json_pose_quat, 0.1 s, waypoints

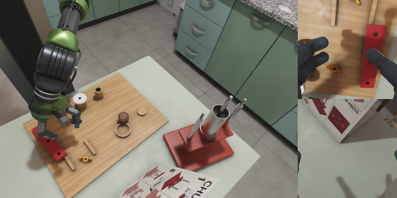R 568 -304 209, 51 38 -77, 78 -59 22, 126, tips 0 -75 146, 12 74 147, -12 74 147. L 368 -39 112, 14 4 -99, 8 -100 -3, 51, tips 0 35 146, 12 -34 147, -12 -33 147. Base. Camera 726 -43 677, -42 42 -80, 63 78 8
{"right": {"position": [0.568, -0.304, 0.209], "rotation": [0.050, -0.826, -0.452, -0.335], "gripper": 0.126, "thumb": [0.000, -0.075, 0.146], "index": [0.012, 0.074, 0.147], "middle": [-0.012, 0.074, 0.147]}, "left": {"position": [0.368, -0.039, 0.112], "rotation": [0.018, -0.997, -0.038, -0.071], "gripper": 0.051, "thumb": [0.000, 0.035, 0.146], "index": [0.012, -0.034, 0.147], "middle": [-0.012, -0.033, 0.147]}, "base": [0.000, 0.000, 0.000]}

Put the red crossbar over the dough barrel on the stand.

{"right": {"position": [0.568, -0.303, 0.210], "rotation": [0.050, -0.825, -0.452, -0.335]}, "left": {"position": [0.339, -0.085, 0.081], "rotation": [0.010, -0.998, -0.055, -0.014], "thumb": [0.000, 0.034, 0.145]}, "base": [0.000, -0.001, 0.000]}
